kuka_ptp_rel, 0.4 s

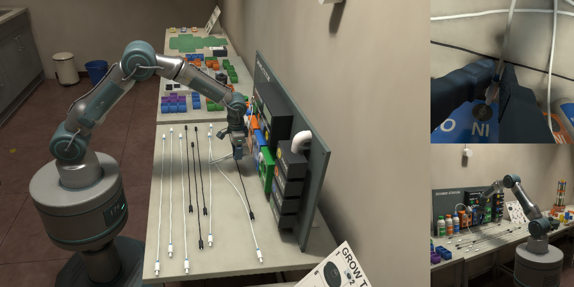R joints -25 38 86 6 51 -3, 599 283 75, 3 10 -99, -42 91 8, 11. Torso joints 85. Base. Camera 821 -759 849, -24 79 -56, 96 30 1

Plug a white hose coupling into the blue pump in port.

PTP_REL {A1 0.04, A2 0.69, A3 -1.08, A4 -0.03, A5 0.42, A6 0.02}
GRIP(0.0)
